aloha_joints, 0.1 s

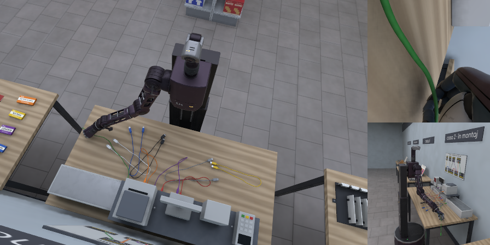R joints 1 15 61 58 -162 16 107, 249 -625 809, -21 -69 -69, 96 -29 0, 0, tips 13 36 91, 16 42 92, 6 37 58, -8 34 52, -17 33 47. Torso joints 833. Base. Camera 682 57 2210, -43 -4 -90, -22 97 6
[0.018, 0.260, 1.069, 1.016, -2.835, 0.278, 1.874, 0.00, 0.013, 0.036, 0.091, 0.016, 0.042, 0.092, 0.006, 0.037, 0.058, -0.008, 0.034, 0.052, -0.017, 0.033, 0.047, 0.833, 0.000, 0.000, 0.000]

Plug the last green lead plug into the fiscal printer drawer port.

[-0.076, 0.250, 1.024, 1.220, -2.787, 0.416, 1.903, 0.00, 0.020, 0.059, 0.070, 0.022, 0.020, 0.070, 0.006, 0.037, 0.056, -0.008, 0.034, 0.050, -0.018, 0.033, 0.046, 0.833, 0.000, 0.000, 0.000]
